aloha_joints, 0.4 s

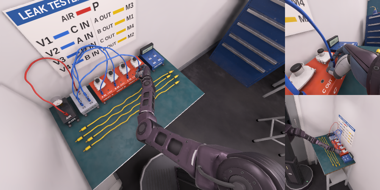R joints 34 22 110 63 26 -15 -9, 230 -729 857, 57 -60 -55, -65 -75 14, 0, tips 17 30 89, 16 49 91, 6 36 55, -8 34 50, -17 31 47. Torso joints 747. Base. Camera 270 -212 1525, -7 -44 -89, -100 8 4
[0.586, 0.381, 1.914, 1.092, 0.445, -0.269, -0.155, 0.00, 0.017, 0.030, 0.089, 0.016, 0.049, 0.091, 0.006, 0.036, 0.055, -0.008, 0.034, 0.050, -0.017, 0.031, 0.047, 0.747, 0.000, 0.000, 0.000]

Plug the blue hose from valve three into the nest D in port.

[0.604, 0.355, 1.936, 1.158, 0.433, -0.317, -0.165, 0.00, 0.017, 0.032, 0.088, 0.017, 0.046, 0.090, 0.006, 0.036, 0.055, -0.008, 0.034, 0.050, -0.018, 0.031, 0.047, 0.746, 0.000, 0.000, 0.000]
